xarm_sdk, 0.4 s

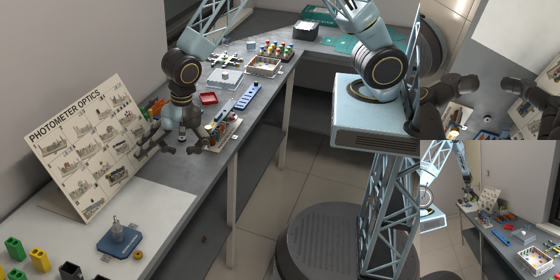R 601 357 143, 5 1 -100, 96 28 5, 29, tips 0 -27 158, 30 125 157, 0 25 160, -30 124 157. Base. Camera 255 1297 888, 22 -79 -58, -97 -25 -1
arm.set_servo_cartesian([600.9, 357.3, 142.6, 176.9, 0.2, 106.4])
arm.set_gripper_position(161)
arm.move_thumb(0.0, -26.9, 157.7)
arm.move_index(30.3, 124.9, 156.8)
arm.move_middle(0.0, 25.2, 160.2)
arm.move_ring(-30.3, 124.3, 157.2)
base.move(0.0, 0.0, 0.0)

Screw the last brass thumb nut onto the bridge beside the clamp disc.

arm.set_servo_cartesian([615.5, 480.4, 142.5, 174.4, -0.2, 115.6])
arm.set_gripper_position(160)
arm.move_thumb(0.0, -27.6, 158.0)
arm.move_index(30.3, 124.9, 157.0)
arm.move_ring(-30.3, 124.6, 157.7)
base.move(0.1, 0.0, 0.0)
